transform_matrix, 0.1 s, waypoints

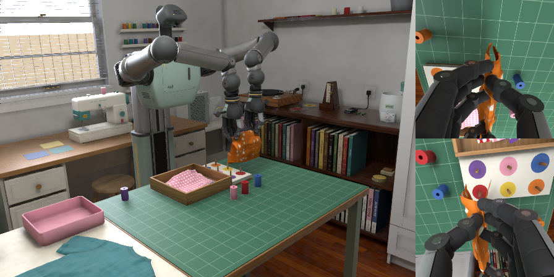R 485 0 197, 0 5 -100, -100 5 0, 0, tips 0 -11 145, 23 0 144, 0 6 148, -23 -4 145. L 491 130 200, 0 -6 -100, 100 -5 1, 0, tips 0 10 145, 23 2 144, 0 -7 147, -23 3 145. Base. Camera 1536 -1150 624, -70 66 -27, 69 72 -4
right matrix: -0.052 -0.999 -0.001 0.485 -0.997 0.052 0.048 0.000 -0.048 0.004 -0.999 0.197; gripper: 0.000; thumb: 0.000 -0.011 0.145; index: 0.023 0.000 0.144; middle: 0.000 0.006 0.148; ring: -0.023 -0.004 0.145
left matrix: 0.049 0.999 0.003 0.491 0.997 -0.049 -0.059 0.130 -0.058 0.006 -0.998 0.200; gripper: 0.000; thumb: 0.000 0.010 0.145; index: 0.023 0.002 0.144; middle: 0.000 -0.007 0.147; ring: -0.023 0.003 0.145
base: 0.000 0.000 0.000

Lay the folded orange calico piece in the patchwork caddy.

right matrix: -0.070 -0.998 0.001 0.492 -0.996 0.070 0.046 -0.021 -0.046 0.003 -0.999 0.197; thumb: 0.000 -0.001 0.141; index: 0.023 -0.001 0.144; middle: 0.000 -0.004 0.144; ring: -0.023 -0.004 0.144
left matrix: 0.058 0.998 0.007 0.497 0.996 -0.058 -0.061 0.109 -0.061 0.010 -0.998 0.200; thumb: 0.000 0.001 0.141; middle: 0.000 0.001 0.145; ring: -0.023 0.004 0.144
